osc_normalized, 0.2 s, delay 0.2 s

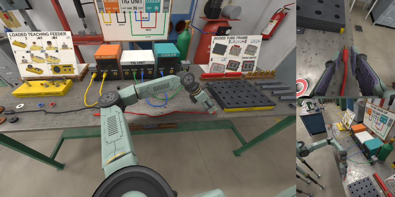R 508 -480 41, -38 -63 -68, -93 27 27, 24. Base. Camera 234 -25 501, 68 -21 -70, -30 -95 0

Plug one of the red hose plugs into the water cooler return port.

[-0.004, -0.001, -0.013, 0.000, 0.000, 0.000, 0.60, 0.000, 0.000, 0.000]
